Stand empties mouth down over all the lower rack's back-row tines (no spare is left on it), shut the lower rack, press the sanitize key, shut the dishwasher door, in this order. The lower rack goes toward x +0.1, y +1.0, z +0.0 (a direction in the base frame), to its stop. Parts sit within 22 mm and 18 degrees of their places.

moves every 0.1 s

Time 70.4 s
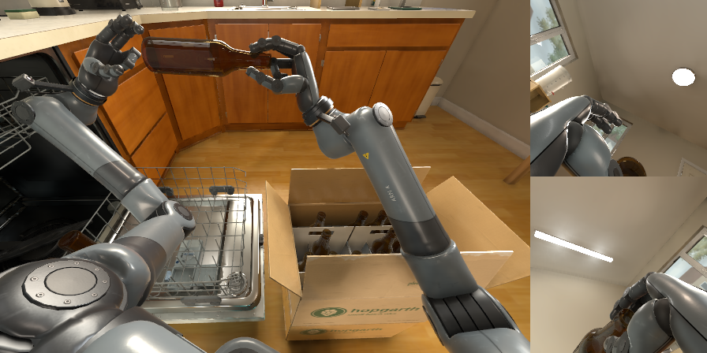C542 R497521355402481506518422560020t516527623i525564624m506564624r486543556e578591271 L433517364588472462485559420083t517503623i528403625m506403625r487460566e446596317 E524542

hold
L505505501500501496500
L510512504500503493500
R500500500 L515518506500505489500
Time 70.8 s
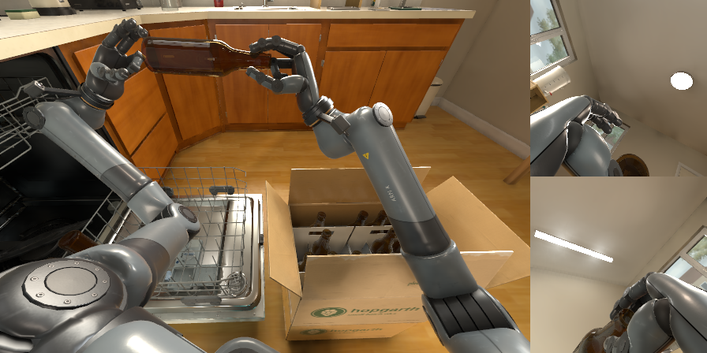C542 R497521355402481506518422560020t516527623i525564624m506564624r486543556e578591271 L435520365586468461486559421083t517503623i528403625m506403625r487460566e450598316 E524542

L517519506499505487500
L522511500499504490500
L526499493500502494500t500496500i500503500m500502500
L526491488t500494500i499508500m500508500e525504493
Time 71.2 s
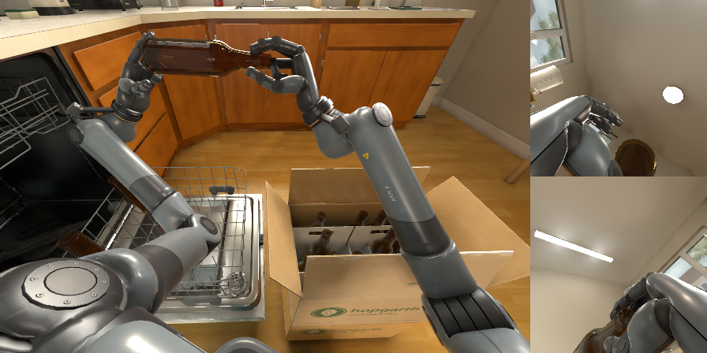C542 R497521355402481506518423561021t516527623i525564624m506564624r486543556e577591271 L444524365578455457491560421082t517502623i528404625m506403625r487460566e462602311 E524542

L523489488i499510500m500511500
L517490491t500495500i500505500m500505500
L512492493t500495500i500503500m500504500
L506496496t500491500i500503500m500503499
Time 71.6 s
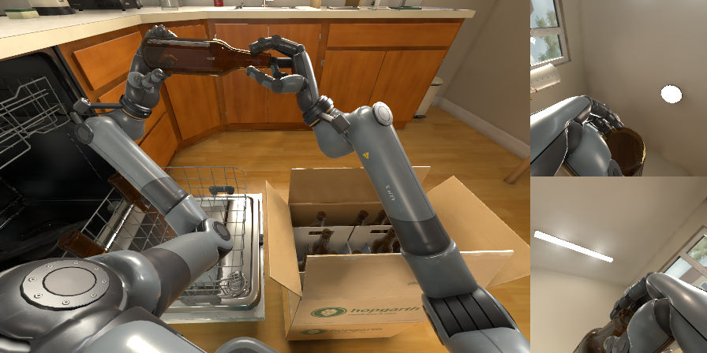C542 R497521355402481505518423560020t516527623i525564624m506564624r486543556e578591271 L452519361578455457491560421067t517496623i527412625m506412625r487460566e469603309 E524542

Lt500498500i500502500m500502500
Rt505528490 L500500499t500493500i500504500m500504500
Lt501485499i499507500m500507499r500500497
Lt501474497i499512499m500512498
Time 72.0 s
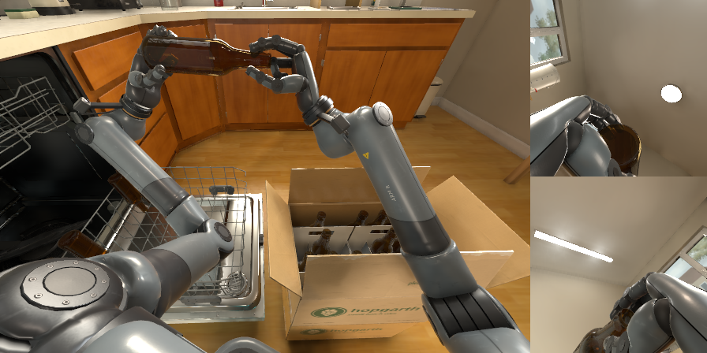C542 R497521355402481506518423560021t517527623i525564624m506564624r486543556e578591271 L452519361578455457491560421054t517488624i527417625m506416624r487460566e469603309 E524542

Lt502470494i499514498m500514497r500500497
Lt502473495m500515497r500500497
L500499500t502469493i499516498m500521496r500500497
Lt502469492r500500497
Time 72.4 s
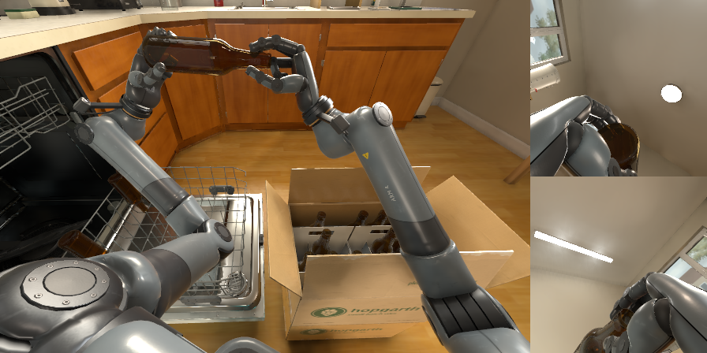C542 R497521355402481506519422560021t517527623i525564624m506564624r486543556e577591271 L452519361578455457491560421050t517485624i526421624m506417624r487460561e469603309 E524542

Lt502468492r500500497
hold
hold
Rt502515497i499492498m500492497 Lr500499498
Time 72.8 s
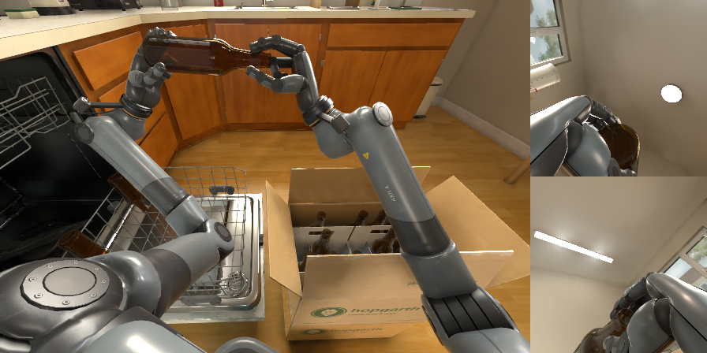C542 R497521355402481506519422560021t517527623i525564624m506564624r486543556e577591271 L452519361578455457491560421049t517486624i526421625m506418625r487460559e469603309 E524542

Rt500499500i500499500m500499500
Ri500501500m500501500
Rt500499500i500502500m500502500 Lm500519495r500498499
Rt500499500i500502500m500503500
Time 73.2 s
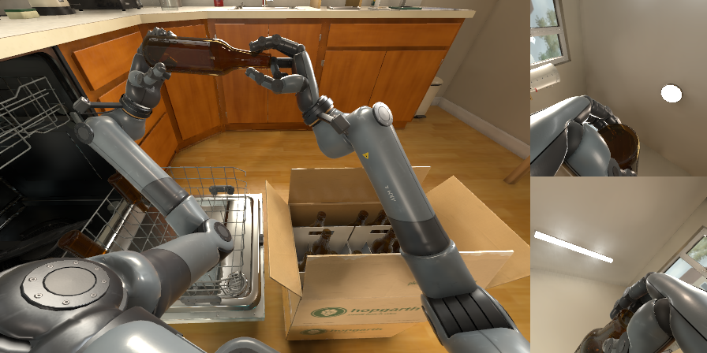C542 R497521355402481506519423560025t517524623i525565625m506565624r486543556e577592271 L452519361578455457490560421049t516486624i526421625m506418625r487458557e469603309 E524542

Rt500498500i500503500m500503500
Rt500492500i501509500m500509500r500499504
Rt500493500r500497506
Rt500496500r500497507
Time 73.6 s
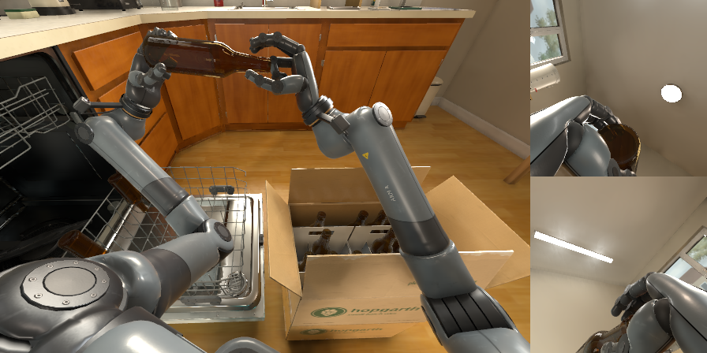C542 R497521355402481506519423560039t517518623i526573625m506573624r487541560e577592271 L452519361578456457490560421049t516486624i526422625m506418624r486457556e469603309 E524542

Rr500499505
Rr500500504
Rr500500503
Rr500500502
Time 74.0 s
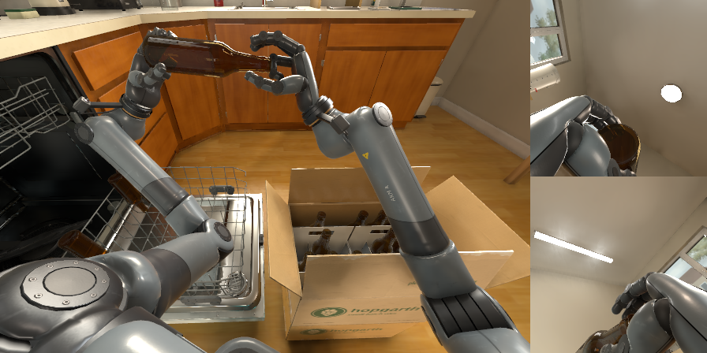C542 R497521355402481506519423560041t517517623i526575625m506575624r487540566e577592271 L452519361578456457490560421049t516486624i526422625m506418624r486457556e469603309 E524542

hold
R505500499 L499499500
R512500498 L497499500t504467492
R521501497500500498500 L495499500
